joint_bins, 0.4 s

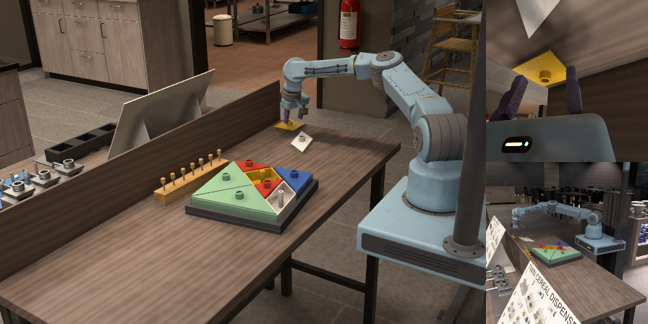R joints 54 79 75 64 124 -82 -131, 690 -311 854, 22 -6 -97, 29 96 0, 60. Torso joints 502. Base. Camera -274 1289 1530, 54 -74 -41, -82 -57 -4

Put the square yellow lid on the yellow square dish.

113 142 134 72 128 126 87 214 128 128 128 128
